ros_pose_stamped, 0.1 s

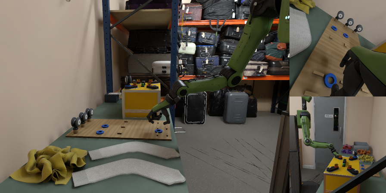R 482 -371 51, 0 0 -100, 83 -56 0, 32, tips 15 15 109, 16 79 109, 6 44 74, -10 40 66. Base. Camera 818 463 391, -29 -93 -20, -95 30 0
pose: {position: {x: 0.4818, y: -0.3714, z: 0.0514}, orientation: {x: -0.883, y: -0.469, z: 0.001, w: 0.000}}
gripper: {position: 0.0319}
thumb: {thumb_x: 0.0154, thumb_y: 0.0146, thumb_z: 0.1085}
index: {index_x: 0.0155, index_y: 0.0791, index_z: 0.1090}
middle: {middle_x: 0.0060, middle_y: 0.0439, middle_z: 0.0742}
ring: {ring_x: -0.0100, ring_y: 0.0401, ring_z: 0.0657}
base: {forward: 0.0000, left: 0.0000, turn_left: 0.000}

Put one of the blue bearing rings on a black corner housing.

pose: {position: {x: 0.4817, y: -0.3715, z: 0.0380}, orientation: {x: -0.880, y: -0.475, z: 0.001, w: 0.001}}
thumb: {thumb_x: 0.0153, thumb_y: 0.0141, thumb_z: 0.1077}
index: {index_x: 0.0153, index_y: 0.0791, index_z: 0.1089}
middle: {middle_x: 0.0060, middle_y: 0.0439, middle_z: 0.0743}
ring: {ring_x: -0.0099, ring_y: 0.0401, ring_z: 0.0658}
